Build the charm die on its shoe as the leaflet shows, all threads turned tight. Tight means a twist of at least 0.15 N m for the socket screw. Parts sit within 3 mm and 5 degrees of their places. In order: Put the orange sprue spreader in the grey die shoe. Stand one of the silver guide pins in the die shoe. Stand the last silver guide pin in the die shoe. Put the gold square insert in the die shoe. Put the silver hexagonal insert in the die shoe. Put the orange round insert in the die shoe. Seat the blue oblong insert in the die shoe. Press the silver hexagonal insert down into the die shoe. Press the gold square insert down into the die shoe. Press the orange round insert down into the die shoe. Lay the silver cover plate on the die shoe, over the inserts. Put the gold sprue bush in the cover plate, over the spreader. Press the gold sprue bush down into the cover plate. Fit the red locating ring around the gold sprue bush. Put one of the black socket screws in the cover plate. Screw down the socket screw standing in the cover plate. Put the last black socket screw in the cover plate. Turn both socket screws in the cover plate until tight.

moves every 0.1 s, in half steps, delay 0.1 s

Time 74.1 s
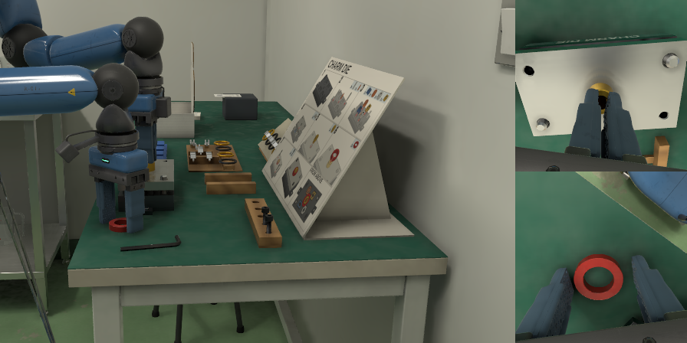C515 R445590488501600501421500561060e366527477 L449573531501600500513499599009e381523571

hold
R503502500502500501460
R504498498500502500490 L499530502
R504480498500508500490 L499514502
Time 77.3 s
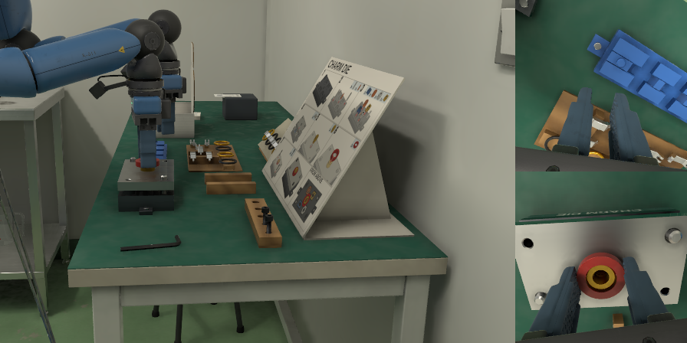C515 R449574531500600500474500597044e383526487 L450570586500600500454499589021e371526585

R500518500
R500514500
R500506500
hold
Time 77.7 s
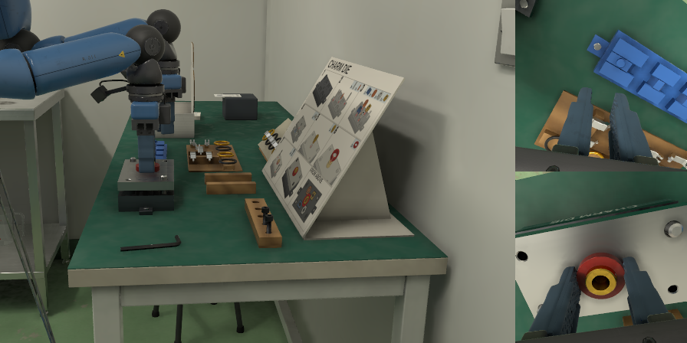C515 R449576531500600500487500599044e383526487 L450570586500600501454500589021e371526585

hold
R500506500500500500510
R500506500500500500508
hold
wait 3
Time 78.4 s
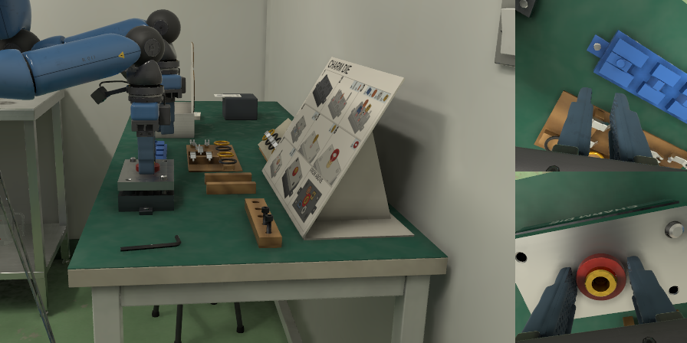C515 R449577531500600500487500599052e383526487 L450570586500600501454500589021e371526585

R500488500
R500466500
R519458484500500500496
R551470458
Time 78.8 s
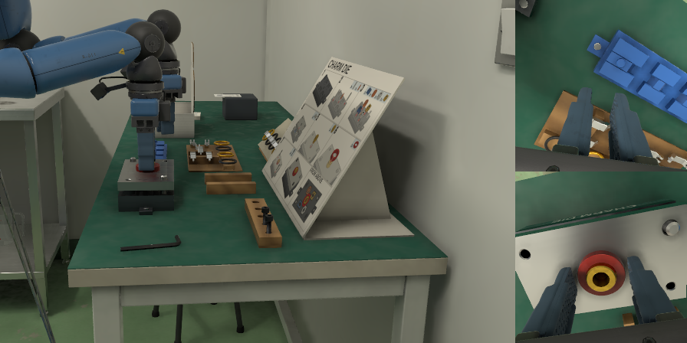C515 R449574531500600500487500599052e383526487 L450570586500600500454500589021e371526585

R573486439500500500492
R580496433
R584500431500500500494
R584498431
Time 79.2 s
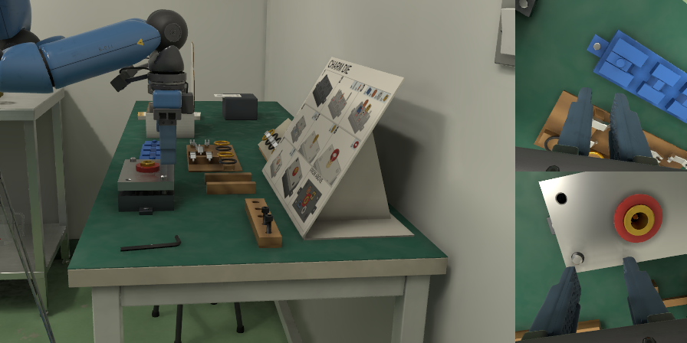C515 R461570521500600500487500599044e391524487 L450570586500600500454500589021e371526585

R581498431498500499496
R581498431
R581498431498500499495
R583500432
